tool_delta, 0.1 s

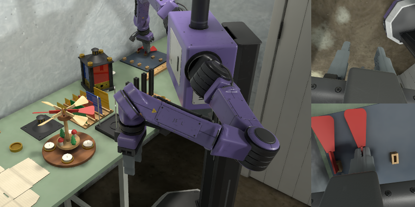R -30 949 2005, 16 97 19, 79 0 -62, 2. L -50 715 775, 0 100 0, 29 0 96, 46. Base. Camera 986, 1 55 83, 100 -2 0

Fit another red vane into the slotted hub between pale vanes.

R503500490500500500498 L500500500 B500500500
